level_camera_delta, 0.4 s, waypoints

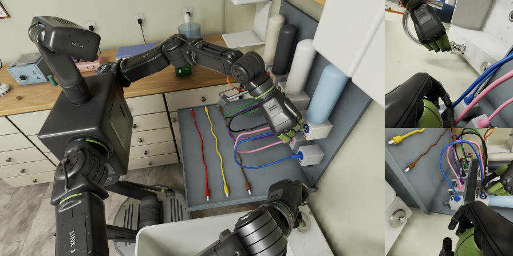R 210 515 204, 72 69 -4, 6 0 100, 7, tips 18 32 106, 18 63 108, 6 44 74, -10 40 66, -21 39 60. L 231 456 396, 60 78 15, -12 -10 99, 0, tips 17 -35 107, 19 -50 109, 6 -45 63, -10 -43 56, -22 -42 51. Base. Camera 676, -7 72 69, 100 9 0

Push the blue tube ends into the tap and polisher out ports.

R499500500500500500501t500500500i500500499m500500500r500501499l500500500 L510498501500500501500t503479487i504519485m500501501r500500500l501501501 B501500500
